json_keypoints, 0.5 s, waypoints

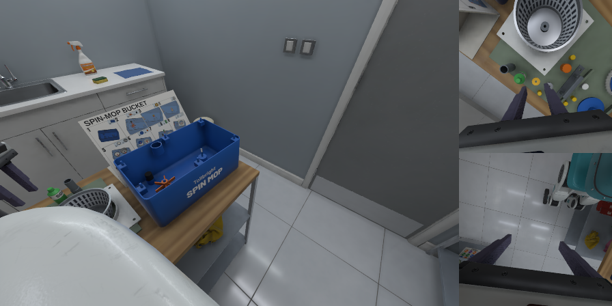R 301 -300 322, 0 0 -100, 0 100 0, 128. L 33 775 119, 0 -1 -100, -73 -69 0, 46. Base. Head 34 40. Camera 140 48 568, 63 43 -65, 56 -83 0
{"right": {"points": [300.6, -300.2, 442.1, 300.5, -374.4, 322.3, 300.6, -226.4, 322.0]}, "left": {"points": [33.3, 775.5, 238.6, 9.1, 752.1, 118.8, 57.3, 797.4, 118.5]}, "base": [0.0, 0.0, 0.000], "head": [0.599, 0.701]}

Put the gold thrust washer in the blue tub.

{"right": {"points": [300.7, -300.8, 442.3, 300.7, -374.7, 322.2, 300.7, -226.7, 322.3]}, "left": {"points": [27.4, 779.4, 218.0, 2.7, 756.7, 98.1, 50.9, 802.0, 97.8]}, "base": [-0.4, 0.0, 0.000]}
